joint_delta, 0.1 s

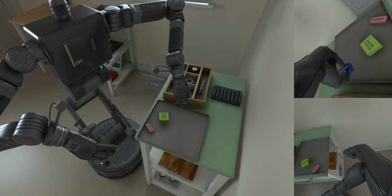R joints 33 64 -26 125 -99 65 -114, 397 -181 1030, -18 69 -70, 97 -1 -26, 96, tips 15 -12 123, 21 106 124, 4 106 125, -13 107 122, -28 104 102. L joints 94 63 -119 116 50 -32 20, 451 238 888, 20 17 -97, -65 76 0, 10, tips 15 -30 124, 15 -65 125, 7 -45 63, -10 -42 56, -22 -42 51. Torso joints 328. Base. Camera 739 -277 1565, -48 46 -74, 73 68 -5

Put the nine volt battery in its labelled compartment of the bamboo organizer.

R500500500500500500500500 L554592442529666554241490t501488496i502512497m500500500r500500500l500500500 B500500500
